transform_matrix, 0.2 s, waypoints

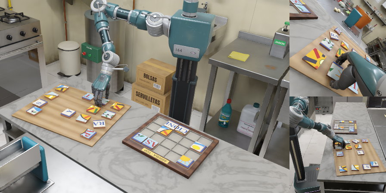R 335 -343 25, 0 0 -100, 100 -8 0, 62, tips 15 8 125, 24 86 126, 7 85 126, -10 40 66, -21 39 60. Base. Camera 1572 273 897, -82 -26 -52, -34 94 6
matrix: 0.084 0.996 0.004 0.335 0.996 -0.084 -0.002 -0.343 -0.002 0.004 -1.000 0.025; gripper: 0.062; thumb: 0.015 0.008 0.125; index: 0.024 0.086 0.126; middle: 0.007 0.085 0.126; ring: -0.010 0.040 0.066; little: -0.021 0.039 0.060
base: 0.000 0.000 0.000

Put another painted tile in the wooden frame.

matrix: 0.075 0.997 0.012 0.335 0.997 -0.075 0.002 -0.343 0.003 0.011 -1.000 0.024; gripper: 0.047; thumb: 0.015 0.017 0.125; index: 0.024 0.076 0.126; middle: 0.007 0.078 0.126; little: -0.021 0.039 0.059
